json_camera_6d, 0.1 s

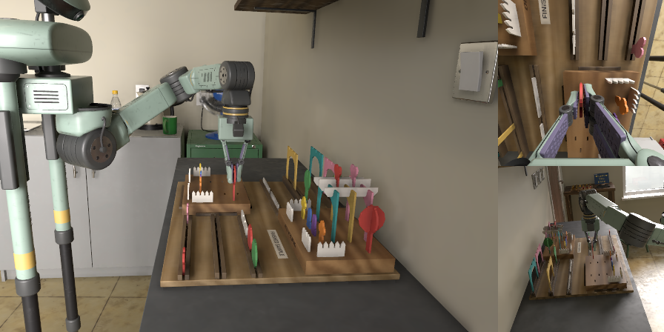R -38 22 1030, -3 97 25, -99 0 -12, 8. Base. Camera 386, 3 -97 -25
{"arm": {"position": [-0.038, 0.022, 1.030], "rotation": [0.117, 0.251, -0.961, -0.993, -0.003, -0.122], "gripper": 0.008}, "base": [0.000, 0.000, 0.000]}

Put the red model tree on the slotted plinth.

{"arm": {"position": [-0.037, 0.020, 1.029], "rotation": [0.118, 0.250, -0.961, -0.993, -0.002, -0.122], "gripper": 0.016}, "base": [0.000, 0.000, 0.000]}
